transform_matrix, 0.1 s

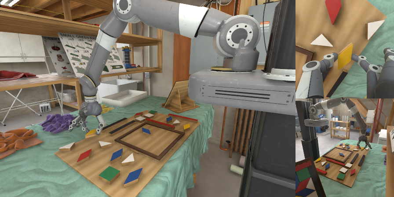R 693 109 874, 6 2 -100, 94 34 6, 39, tips 0 -32 176, 30 116 164, 0 30 178, -30 113 167. Base. Camera 37 599 1259, 50 -83 -26, -86 -51 -2
matrix: -0.342 0.938 0.060 0.693 0.940 0.342 0.018 0.109 -0.004 0.062 -0.998 0.874; gripper: 0.039; thumb: 0.000 -0.032 0.176; index: 0.030 0.116 0.164; middle: 0.000 0.030 0.178; ring: -0.030 0.113 0.167
base: 0.000 0.000 0.000

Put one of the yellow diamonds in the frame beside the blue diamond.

matrix: -0.200 0.979 0.050 0.666 0.980 0.200 0.008 0.088 -0.002 0.050 -0.999 0.880; gripper: 0.024; thumb: 0.000 -0.031 0.175; index: 0.030 0.116 0.163; middle: 0.000 0.027 0.178; ring: -0.030 0.119 0.162
